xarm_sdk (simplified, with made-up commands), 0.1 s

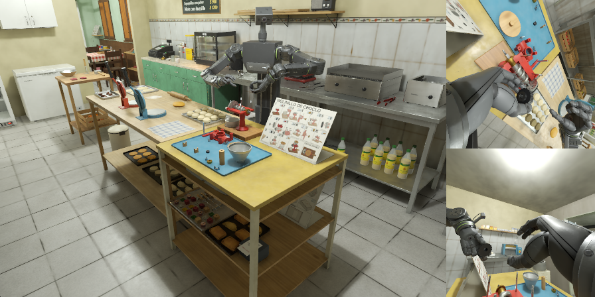R 522 4 330, 16 94 -32, 59 17 79, 48, tips 12 9 104, 20 69 105, 5 70 105, -8 34 56, -18 33 50. L 512 134 311, -3 -98 -17, -51 -13 85, 28, tips 13 -18 104, 20 -59 105, 5 -59 105, -8 -36 47, -18 -35 43. Base. Camera 2273 955 765, -78 -47 -42, -50 86 -3
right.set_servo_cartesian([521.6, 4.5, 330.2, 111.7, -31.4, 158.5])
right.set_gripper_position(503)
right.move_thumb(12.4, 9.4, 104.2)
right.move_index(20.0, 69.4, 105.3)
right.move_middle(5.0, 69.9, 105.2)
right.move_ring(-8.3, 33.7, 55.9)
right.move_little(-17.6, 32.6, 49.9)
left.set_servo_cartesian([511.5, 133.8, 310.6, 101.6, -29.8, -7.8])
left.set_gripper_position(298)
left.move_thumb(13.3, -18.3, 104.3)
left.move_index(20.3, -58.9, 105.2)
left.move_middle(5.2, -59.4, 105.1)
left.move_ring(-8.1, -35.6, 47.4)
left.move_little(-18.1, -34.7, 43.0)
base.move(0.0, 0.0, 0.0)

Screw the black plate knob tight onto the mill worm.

right.set_servo_cartesian([516.9, 14.8, 321.7, 105.6, -42.0, 165.7])
right.set_gripper_position(502)
right.move_thumb(12.5, 9.2, 104.2)
right.move_middle(5.1, 69.8, 105.1)
right.move_ring(-8.4, 34.5, 55.4)
right.move_little(-17.8, 32.3, 49.1)
left.set_servo_cartesian([507.0, 113.3, 308.8, 93.0, -25.6, 1.2])
left.set_gripper_position(142)
left.move_thumb(14.3, -32.2, 101.3)
left.move_index(19.2, -51.4, 103.3)
left.move_middle(5.2, -53.6, 103.3)
left.move_ring(-8.2, -35.3, 47.6)
left.move_little(-17.9, -34.7, 43.0)
